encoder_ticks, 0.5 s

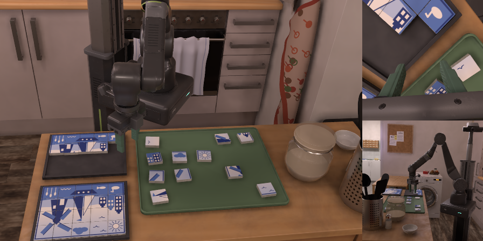R joints 65 34 97 -1 51 -56, 182 -418 55, -3 4 -100, 16 99 4, 54. Torso joints 490. Base. Camera 659 -1194 825, -30 74 -60, 91 41 6
2786,2438,3151,2042,2634,1416,54,490,0,0,2048

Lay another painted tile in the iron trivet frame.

2679,2452,3148,2044,2594,1967,54,490,0,0,2048
